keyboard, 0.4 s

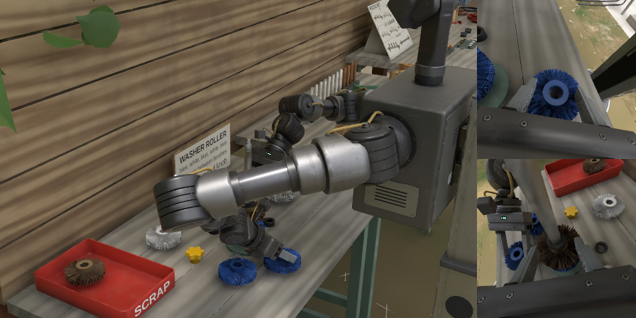R 45 752 1483, -48 64 -60, -78 0 63, 60. L 118 867 1349, 62 64 45, 58 0 -81, 66. Camera 914, 0 41 91, 100 0 0

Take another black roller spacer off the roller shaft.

R> a15 f12 s17
